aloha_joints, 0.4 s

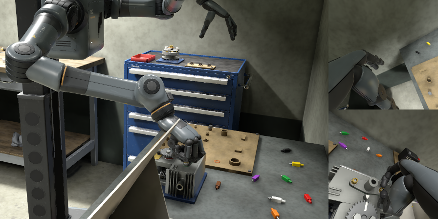R joints -10 69 -7 102 34 -49 55, 522 -542 81, 6 0 -100, 87 -48 6, 0, tips 17 35 107, 25 56 109, 6 44 71, -13 40 63. L joints 81 39 -57 104 55 -95 74, 606 -12 363, 0 0 -100, -100 0 0, 96, tips 17 13 122, 29 -106 123, 6 -107 125, -18 -107 121. Torso joints 744. Base. Camera 523 -1417 522, -7 95 -32, 99 9 4
[1.407, 0.682, -0.991, 1.807, 0.958, -1.660, 1.284, 1.00, 0.017, 0.013, 0.122, 0.029, -0.106, 0.123, 0.006, -0.107, 0.125, -0.018, -0.107, 0.121, -0.176, 1.210, -0.126, 1.783, 0.599, -0.861, 0.966, 0.00, 0.017, 0.035, 0.107, 0.025, 0.056, 0.109, 0.006, 0.044, 0.071, -0.013, 0.040, 0.063, 0.744, 0.000, 0.000, 0.000]

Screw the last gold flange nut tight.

[1.408, 0.679, -0.993, 1.804, 0.956, -1.658, 1.284, 1.00, 0.017, 0.013, 0.122, 0.029, -0.106, 0.123, 0.006, -0.107, 0.125, -0.018, -0.107, 0.121, 0.008, 1.021, -0.205, 1.741, 0.306, -1.357, 1.471, 0.00, 0.019, 0.043, 0.104, 0.024, 0.048, 0.105, 0.006, 0.044, 0.070, -0.013, 0.041, 0.062, 0.745, 0.000, 0.000, 0.000]
